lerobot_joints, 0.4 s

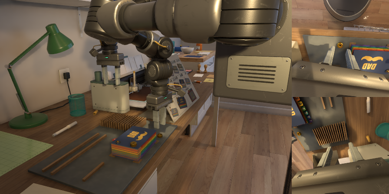R joints 110 -3 -130 66 -59 35 68, 623 -72 201, 0 0 -100, 100 7 0, 50. L joints 91 -9 -112 104 -68 -4 16, 374 -34 67, 0 0 -100, 11 99 0, 34. Torso joints 709. Base. Camera 9 701 422, 48 -83 -29, -87 -49 -2
{"right_j1.pos": 110.1, "right_j2.pos": -3.2, "right_j3.pos": -130.4, "right_j4.pos": 66.0, "right_j5.pos": -58.8, "right_j6.pos": 34.7, "right_j7.pos": 67.8, "right_grip.pos": 45, "left_j1.pos": 91.3, "left_j2.pos": -9.2, "left_j3.pos": -112.1, "left_j4.pos": 104.5, "left_j5.pos": -68.3, "left_j6.pos": -4.3, "left_j7.pos": 16.5, "left_grip.pos": 31, "t1.pos": 709.4, "forward.pos": 0.0, "left.pos": 0.0, "turn_left.pos": 0.0}

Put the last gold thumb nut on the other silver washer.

{"right_j1.pos": 110.1, "right_j2.pos": -3.3, "right_j3.pos": -130.5, "right_j4.pos": 65.9, "right_j5.pos": -58.8, "right_j6.pos": 34.8, "right_j7.pos": 67.7, "right_grip.pos": 45, "left_j1.pos": 89.7, "left_j2.pos": -9.4, "left_j3.pos": -113.2, "left_j4.pos": 103.2, "left_j5.pos": -67.6, "left_j6.pos": -5.4, "left_j7.pos": 15.6, "left_grip.pos": 31, "t1.pos": 709.5, "forward.pos": 0.0, "left.pos": 0.0, "turn_left.pos": 0.0}
